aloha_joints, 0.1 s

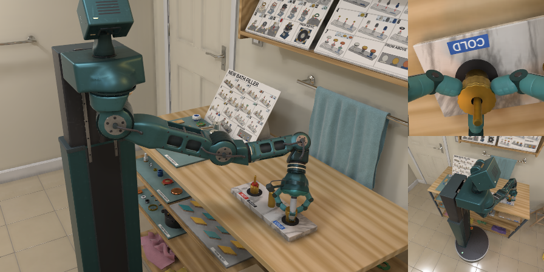R joints -70 63 34 -39 -110 -77, 334 499 51, 0 0 -100, -73 68 0, 35, tips 0 -26 136, 24 14 136, -22 13 136. Torso joints 558. Base. Camera 1197 -385 899, -77 48 -42, 52 85 1
[-1.219, 1.093, 0.594, -0.684, -1.911, -1.337, 0.24, 0.000, -0.026, 0.136, 0.024, 0.014, 0.136, -0.022, 0.013, 0.136, 0.558, 0.000, 0.000, 0.000]

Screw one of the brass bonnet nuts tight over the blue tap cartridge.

[-1.230, 0.978, 0.844, -0.726, -1.842, -1.640, 0.26, 0.000, -0.028, 0.135, 0.024, 0.014, 0.136, -0.024, 0.014, 0.135, 0.558, 0.000, 0.000, 0.000]
